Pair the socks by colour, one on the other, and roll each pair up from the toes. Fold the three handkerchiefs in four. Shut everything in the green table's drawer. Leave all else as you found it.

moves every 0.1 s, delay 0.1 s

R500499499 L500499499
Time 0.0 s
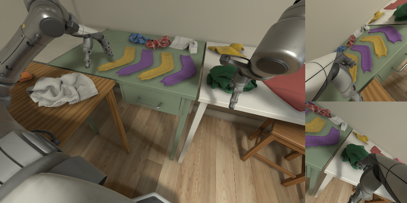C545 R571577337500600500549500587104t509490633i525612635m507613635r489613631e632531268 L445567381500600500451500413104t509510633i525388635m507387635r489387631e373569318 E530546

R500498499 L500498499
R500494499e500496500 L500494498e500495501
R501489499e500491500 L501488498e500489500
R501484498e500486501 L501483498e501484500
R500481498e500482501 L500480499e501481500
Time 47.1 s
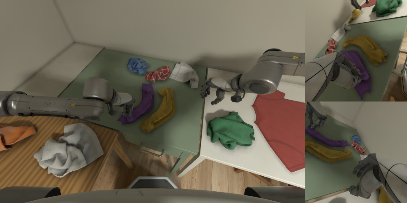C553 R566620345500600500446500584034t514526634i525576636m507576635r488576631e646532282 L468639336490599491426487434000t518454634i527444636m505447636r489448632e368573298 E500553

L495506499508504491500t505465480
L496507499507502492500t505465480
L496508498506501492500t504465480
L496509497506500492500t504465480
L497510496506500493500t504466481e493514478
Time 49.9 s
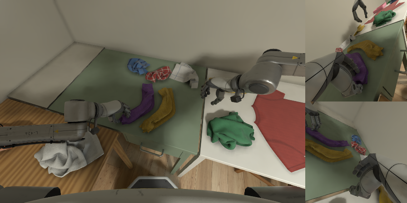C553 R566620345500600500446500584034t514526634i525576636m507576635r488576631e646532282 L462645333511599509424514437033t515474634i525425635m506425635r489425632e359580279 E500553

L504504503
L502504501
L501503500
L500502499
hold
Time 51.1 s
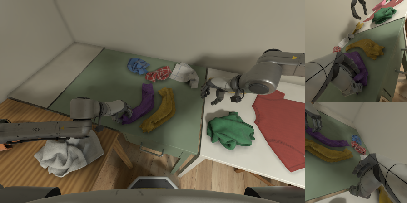C553 R566620345500600500446500584034t514526634i525576636m507576635r488576631e646532282 L464647335508599507423510437025t515470634i525428635m506430635r489431632e361582282 E500553

L503500501t501495500i500503501m500505500r500506500
L503500501t501495500i500503501m500505500r500506500
L502500501t501495500i500505500m500505500r500506500
L502499501t501495500i500506500m500505500r500506500
L502499501t501495500i500506500m500505500r500506500
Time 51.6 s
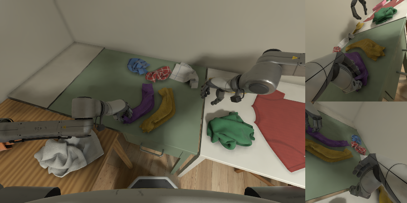C553 R566620345500600500446500584034t514526634i525576636m507576635r488576631e646532282 L466647336508599507423510437011t516463634i525435636m506438635r489441632e362582283 E500553

L502500501t501495500i500506500m500505500r500506499
L502500501t501495500i500506500m500505500r500506499
L502499501t501495500i500506500m500506500
Lt501494500i500507500m500506500r500502500
Lt501493499i499507498m500506499
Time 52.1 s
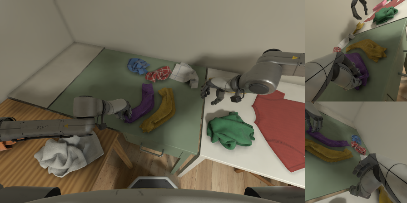C553 R566620345500600500446500584034t514526634i525576636m507576635r488576631e646532282 L467646337508599507423511437000t517460636i526443637m506445637r489449631e363583285 E500553

Lt502488496i498508497m500505497
Lt504471489i496514494m499510495
Lt506458480i495520491m499514493
Lt506454476i494523488m499514492
Lt506455477
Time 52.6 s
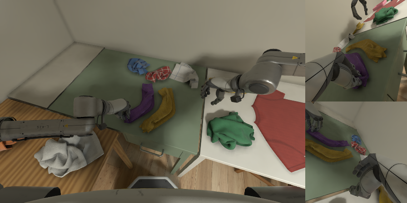C553 R566620345500600500446500584034t514526634i525576636m507576635r488576631e646532282 L467646337508599507423511437000t517459636i525446636m504449635r489449631e363583285 E500553

Lt506456477i494523488
Lt506456477
Lt506457477i493524488
Lt506457477
L501497500498500503500t506457477
L503491502494500508500t506457477
L505487504491500511500t506457477
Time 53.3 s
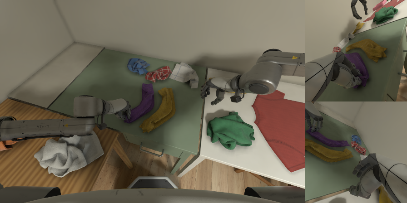C553 R566620345500600500446500584034t514526634i525576636m507576635r488576631e646532282 L467646337505600504423507436000t517458635i526445636m505447636r489449631e365580289 E500553

L506486504489500513500t506457477
L506488504489500513500t506457477
L506489504490500513500t506457477
L507491505490500512500t506457477
L508492505490500512500t506457477
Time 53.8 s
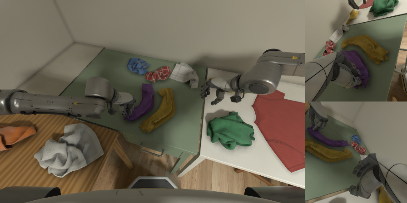C553 R566620345500600500446500584034t514526634i525576636m507576635r488576631e646532282 L469640339482597486425477438000t517458635i526445636m506447636r489449631e376568308 E500553

L508493506490500512500t506457477
L509495507490500513500t506457477
L509498507490500513500t506457477
L509500507490500513500t506457477
L510502507489500513500t506457477
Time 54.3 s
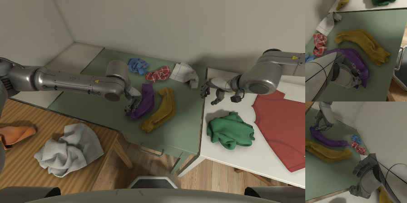C553 R566620345500600500446500584034t514526634i525576636m507576635r488576631e645532282 L473638342461586468434449445000t517458635i526445636m506447636r489449631e393562323 E500553

L510504508489500513500t506457477e542494523
L510507508490500513500t506457477
L510509508490500513500t506457477
L508507506492500510500t506457477
Lt506457477
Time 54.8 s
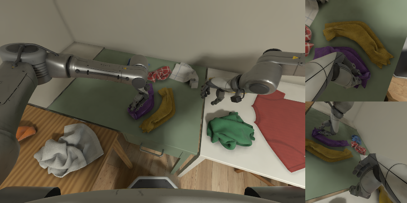C553 R566620345500600500446500584034t514526634i525576636m507576635r488576631e645532281 L477641345443566452449425458000t517458635i526445636m506447636r489449631e414561333 E500553

L500499500500501501500t506457477
Lt506457477
Lt506457477
L499500499t506457477
L501501500t506457477
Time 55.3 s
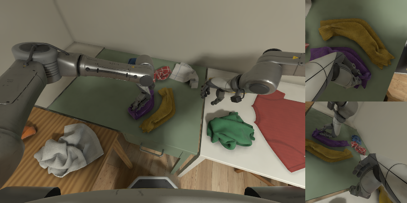C553 R566620345500600500446500584034t514526634i525576636m507576635r488576631e645532282 L478641346441564451450423459000t517458635i526445636m506447636r489449631e415561333 E500553

L502501501t506457477
L504502503t506458477
L504502504t506458477
L503501503t506457477
L501500501t506458477
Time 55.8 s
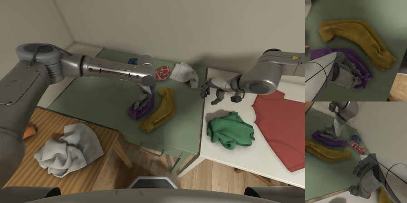C553 R566620345500600500446500584034t514526634i525576636m507576635r488576631e645532281 L480642348441564451451423459000t517458635i526445636m506447636r489449631e417562333 E500553

Lt506458477
Lt506458477
Lt506458477
L499499498t505462480i494521490m500511494r500498500
L499498498t502479491i497509496m501501497r500492501
L498497498t500500497i499494499m501490499r500486501
L497496498t499508499i499491499m500488500r500490500
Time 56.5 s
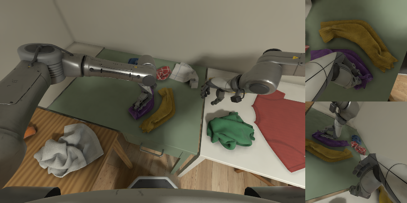C553 R566620345500600500446500584034t514526634i525576636m507576635r488576631e645532281 L480642347441564452450423459000t517457635i526443636m507444635r489444632e417562333 E500553

L497497498t498510500i499489499m500489500r500492500
L497497498m500495500
L498497498t500503500i500497500
L498496498i500501500m500501500
L498497498
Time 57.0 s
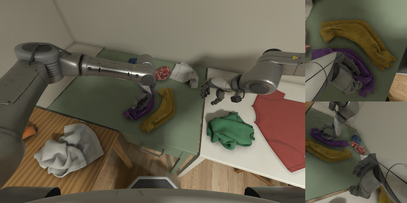C553 R566620345500600500446500584034t514526634i525576636m507576635r488576631e645532281 L479640347441564452450423459017t516466634i525432635m507433635r489433632e416561333 E500553

hold
hold
hold
hold
hold
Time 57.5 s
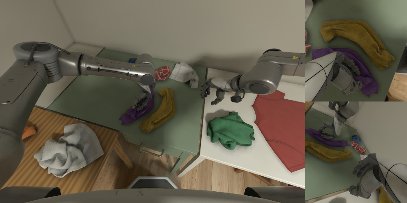C553 R566620345500600500446500584034t514526634i525576636m507576635r488576631e645532281 L479640347441564452450423459016t516466634i525433635m507433635r489433632e416561333 E500553

Ri500501500
Rt502511500i501515500m500506502r500502501
Rt506533496i502540495m500522504r500513502
Rt511557483i503559483m499558496r498539500
Rt513562471i503558471m498570481r494565483
Rt509543474i501535476m498553477r493559474
Rt505522482r495534477
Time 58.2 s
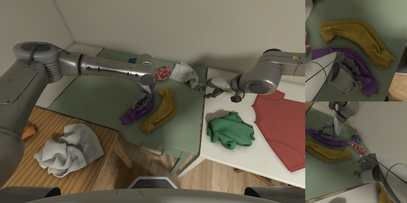C553 R566620345500600500446500584040t527590615i529646614m505645627r484633624e645532281 L479640347441564452450423459016t516466634i525433635m507433635r489433632e416561333 E500553

Rt502507493i500505495m500508494
Ri501497503m500489508r499500500
Rt499495501i502487512m500441520r502466521
Rt498490500i502473521m501395492r506409512
Rt498485499i502477517m501407446r508394465
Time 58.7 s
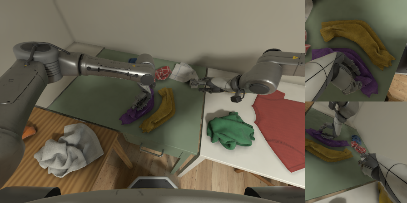C553 R566620345500600500446500584013t530600604i530644615m507615636r482629625e645532281 L479640347441564452450423459016t516466634i525433635m507433635r489433632e416561333 E500553

Rt498489499m494453436r505433435
Rt500496496i500490505r502481451
Rt499496501i500493503m502499492
Rm501500497r500501494
R497499498t499497502
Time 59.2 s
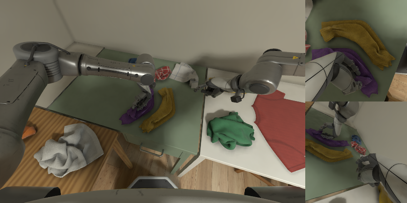C553 R566620345500600500446500584000t528587601i531620631m506543573r489540567e645532281 L479640347441564452450423459016t516466634i525433635m507433635r489433632e416561333 E500553

R490501496501499500500t500499500 L502496501502500498500
R483503495501498501500t500499500m500500497 L504492503503500496500
R478504494502497501500 L503490502504500495500
R474504492502497501500 L501489501505500494500
R470505491502497502500 L498486498507500492500
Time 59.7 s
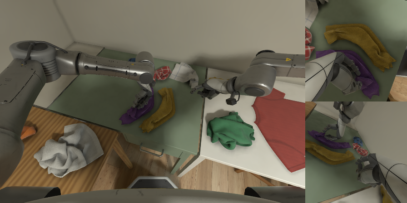C553 R558622343498600502443497582000t527586602i531619631m505543571r489541564e643536286 L480637348444570455446428456016t516466634i525433635m507433635r489433632e412559332 E500553

R468506491502496502500 L495483496508500489500
R467506490503496502500 L492480493509500488500
R465506489503496502500e486519523 L490480492510499488500
R464507490503496502500e484519524 L490484491510499488500e465494483
R463507490503496502500 L489488491509500488500e464497480
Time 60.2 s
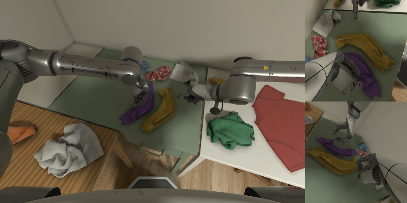C553 R541625339494600506438492578000t527586602i531619631m505543570r489541564e637545298 L478628346460586468434449445016t516466634i525433635m507433635r489433632e395555325 E500553

R463507489503496502500 L489493491509500488500
R464508489503496502500 L488498490509500489500
R464507490503495502500 L487500489509500489500
R465507490503495502500 L486501488509500489500
R467506490503496502500 L485503487509500488500
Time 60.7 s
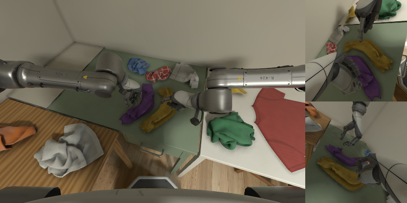C553 R522630334490599510432486572000t527586602i531619631m505543570r489541564e627559309 L473627342480597484426474438016t516466634i525433635m507433635r489433632e377560312 E500553

R469506490502497502500 L485505487509500488500
R472506491502497502500 L484508486509500489500
R475505492502497502500 L483510485509500489500
R478505493502497502500 L482513484509500489500
R482504494502497502500 L483514485508500490500
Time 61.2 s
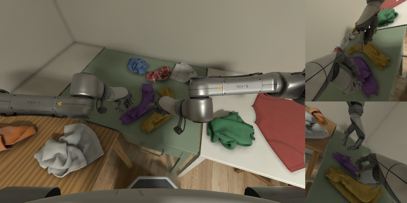C553 R507633330486598513429481567000t527586602i531619631m505543570r489541564e617570315 L466630336501600501423501436016t516466634i525433635m507433635r489433632e361569289 E500553

R490502497 L490510490505500494500
hold
hold
R502499499 L501500500
hold
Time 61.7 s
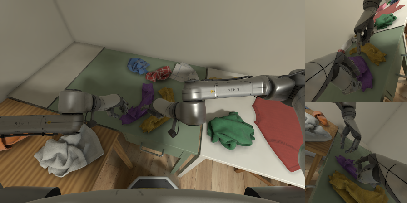C553 R503634330484598514427479566000t527586602i531619631m505543570r489541564e615572316 L463634333508599507423510437016t516466634i525433635m507434635r489433632e358571282 E500553

L500499499
R501499498
hold
hold
L501500499
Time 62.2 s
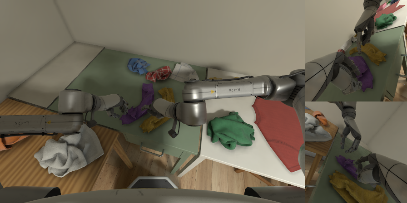C553 R503634329484598514428479566000t527586602i531619631m505543570r489541564e615571316 L463634333508599507423510437016t516466634i525433635m507434635r489433632e358571282 E500553

L501507500499500501500
L502514501498500503500
L503517502497500504500
L503516502497500504500
L503514502497500504500
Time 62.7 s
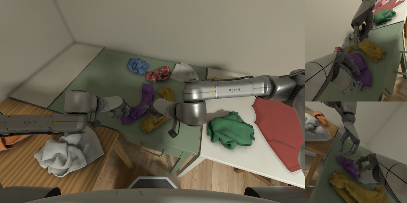C553 R503634329484598514428479566000t527586602i531619631m505543570r489541564e615571316 L463641334503600503423504436016t516466634i525433635m507434635r489433632e361575286 E500553

L502511501498500503500
L502510500499500502500
L501509500
L501508500
L501506500
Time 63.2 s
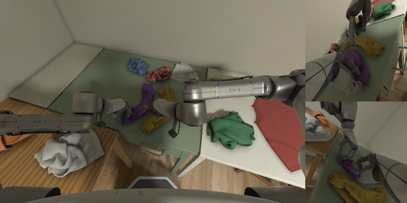C553 R503634329484598514427479566000t527586602i531619631m505543570r489541564e615571316 L464646335500600501423500436016t516466634i525433635m507434635r489433632e363578288 E500553

L501503499
Lt500499501
hold
Li501499501m500499501
Li501498501
hold
Lt501495499i500502500m500503500r500505500
L501501500t501494499i500504500m500505500r500506500
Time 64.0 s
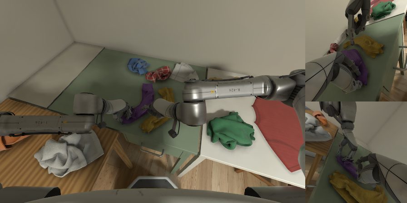C553 R503634329484598514427479566000t527586602i531619631m505543570r489541564e615571316 L464647335500600501423501436013t516464635i525435635m507435635r489434632e363579288 E500553

Lt501495500r500506499
Lt501497500i500504500m500505500r500506499
Lt500497500i500504500m500505500r500506500
Lt501496500i500504500m500505500
Li500504500m500505500r500505500
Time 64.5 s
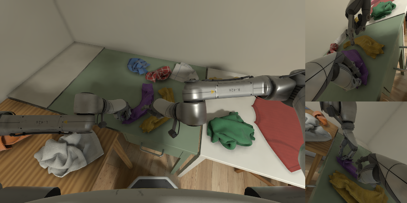C553 R503634329484598514427479566000t527586602i531619631m505543570r489541564e615571316 L464647335500600501423501436000t517458634i525441635m507443635r489444632e364579288 E500553

Lt501496500i500504500m500505500r500505500
Lt501494500i500505500m500506500
Li500505499m500501499
Lt501489497i499505498m499504498
Lt503474490i497512495m499510496
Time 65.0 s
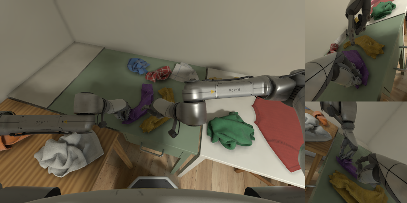C553 R503634329484598514428479566000t527586602i531619631m505543570r489541564e615571316 L464647335500600501423501436000t517457636i526445636m507444636r489449632e364579288 E500553

Lt505461481i494520491m499514494
Lt506457477i493523489m498515493
Lt506458477
Lt506458477i493521489m496515492
L501502499499500500500t506458477
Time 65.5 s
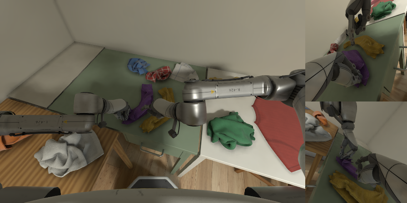C553 R503634329484598514427479566000t527586602i531619631m505543570r489541564e615572316 L464647335500600501423501436000t518453635i526447636m508447636r489449632e364579288 E500553

L501502500t505460478
Lt505464479
L501501500t504465480m500502499
Lt504465480i492525488m500502499
Lt504465480
Lt504466480
Lt504465480
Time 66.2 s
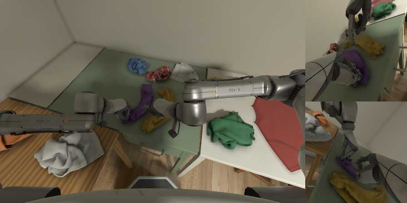C553 R503634329484598514427479566000t527586602i531619631m505543570r489541564e615571316 L465647336500600500423500436000t519448633i527444636m505458630r489449632e364579289 E500553

Lt504465480
L500499499501500500500t503470483i493521490m500499500r500498500
L499495498502500499500t500491494i496506496m501491502r500489501
L499492497502500498500t497517501i498488500m501473505r500483500
L498491497502500497500t496521501i499487499m501470505r500482500
L498494497502500498500t496524502i500485500m500477504r500490499
Li500491500m500490501r500492500
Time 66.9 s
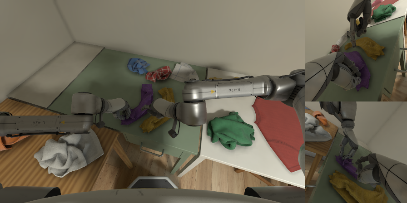C553 R503634329484598514427479566000t527586602i531619631m505543570r489541564e615571316 L464644335503600503423505437017t516464634i525432636m507430635r488430632e362578285 E500553

L499498498m500497500r500495500
hold
L499499498
hold
L500499498
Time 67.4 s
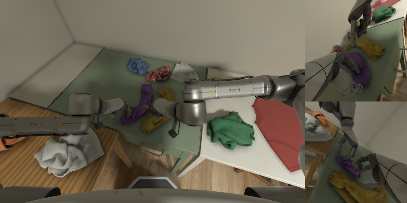C553 R503634329484598514428479566000t527586602i531619631m505543570r489541564e615571316 L463644334504600504423505437032t515474634i525425636m506425636r488424632e361578285 E500553

hold
hold
hold
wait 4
L505504503
L508508506
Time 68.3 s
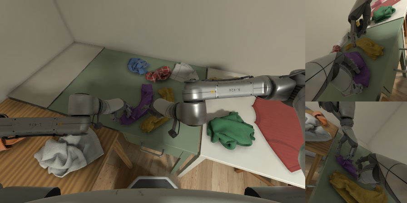C553 R503634329484598514427479566000t527586602i531619631m505543570r489541564e615571316 L464644335504600504423505437032t515474634i525425636m506425636r488424632e362578285 E500553

L506508505e506505507
L502506502
L501503499
hold
Li500499499
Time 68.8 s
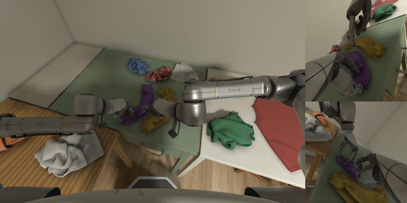C553 R503634329484598514427479566000t527586602i531619631m505543570r489541564e615572316 L465647336504600504423505437032t515474634i525425635m506425635r488424632e364580287 E500553

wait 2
L501501500t500499500m500501500r500501500
L502501500t501496500i500503501m500504500r500505500
L502501501t501495500m500505500r500506500
L502501501t501495500i500504500m500505500r500506500
L503501501t501495500i500506500m500505500r500506500
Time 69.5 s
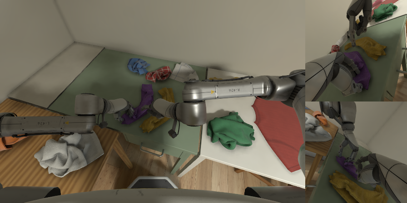C553 R503634329484598514427479566000t527586602i531619631m505543570r489541564e615572316 L466647337503600504423505437025t515471634i525428636m506430635r488430632e364580288 E500553

L503501501t501495500i500506500m500505500r500506500
L502501501t501495500i500505500m500505500r500506500
L502501501t501495500i500506500m500505500r500506500
L503500501t501495500i500506500m500505500r500506500
Lt501494500i500506500m500505500r500506500
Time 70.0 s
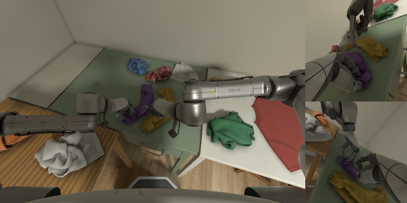C553 R503634329484598514427479566000t527586602i531619631m505543570r489541564e615572316 L467647338503600504423505437010t516464635i525438636m506438635r488440632e365581289 E500553

L502500500t501495500i500506500m500505500r500506500
L502500500t501495500i500507500m500505500r500506500
L502500500t501494500i500507499m500505500r500505499
Lt501494500i499506499m500505500
Lt501492499i499505498m500505499
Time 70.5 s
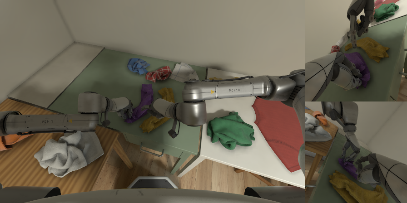C553 R503634329484598514427479566000t527586602i531619631m505543570r489541564e615572316 L468647339504600504423505437000t517460636i526445636m506445636r488448631e366581290 E500553

Lt502488496i498507497m500504498
Lt504472489i496515494m499508496
L500500499t506458480i494521490m499512494
R499499498 L501494500497500504500t506454477i492522489m499513493
R498500497500501500500 L502488501493500508500t506455477
R498501496 L504485502492500510500t506455476i492523488
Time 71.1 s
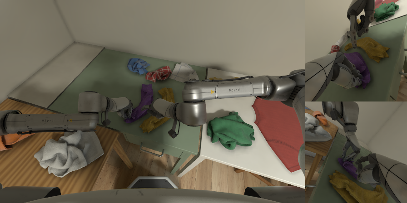C553 R503634329484598514428479566000t527586602i531619631m505543570r489541564e615572316 L468645339500600501423500436000t517459636i526447635m506447636r488449631e368578295 E500553

R498501495500501500500 L505486502492500510500t506456477
R497500495 L506488502491500510500t506456477
R496500495500501500500 L506489504491500510500t506457477
R495501494 L507491505492500511500t506457477
R495501494500501500500 L508492506492500511500t506457477
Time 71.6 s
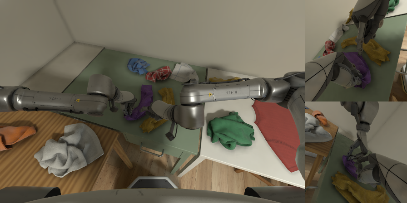C553 R501635327485598514429479567000t527586602i531619631m505543570r489541564e612575317 L470639340482597485425476438000t517458636i527446636m505448635r488449631e377568310 E500553

R496501494500501500500 L510494506491500510500t506457477
R496501494500501500500 L510496507491500510500t506457477
R495501494501501500500 L510499507492500511500t506457477
R496501495501501500500 L510501507492500511500t506457477
R496501494500501500500 L511503508492500510500t506457477
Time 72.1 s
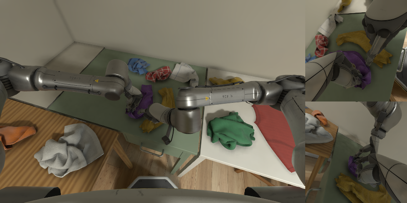C553 R499636324485598515430479568000t527586602i531619631m505543570r489541564e609579317 L474638343463588470432453444000t517458636i527446636m505448635r488449631e393562323 E500553

R496501495 L511505508492500510500t506457477e535495520
R497500496500501500500 L511508508492500510500t506457477
R498500497 L511509508493500509500t506457477
L507506505496500506500t506457477
R499500498 Lt506457477
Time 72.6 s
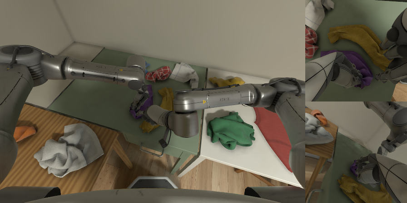C553 R497636322485598515431479569000t527586602i531619631m505543570r489541564e607581317 L479641347449575458442434452000t517458635i527446636m505448635r488449631e409561331 E500553

Lt506457477
R499499498 Lt506457477
L500500499500500500500t506457477
Lt506457477
R500500500 Lt506457477
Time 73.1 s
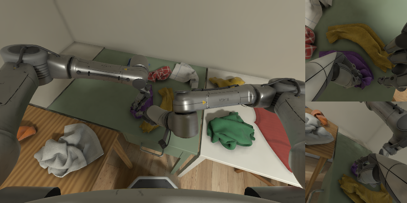C553 R497636322485598515431479569000t527586602i531619631m505543570r489541564e607581318 L479641347448574457443433453000t517458635i527446636m505448635r488449631e409561331 E500553

Lt506457477
Lt506457477
Lt506457477
R500499500 Lt506457477
Lt506457477
L501498500t506457477
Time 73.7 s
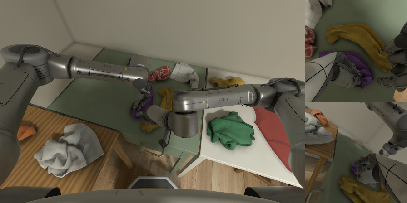C553 R497636323485598515431479569000t527586602i531619631m505543570r489541564e607581318 L479641347448574457443433453000t517458635i527446636m505448635r488449631e409561331 E500553

L505498503t506457477
L507498505t506457477
L507498505t506457477
L506499504t506457477
L506501503t506457477
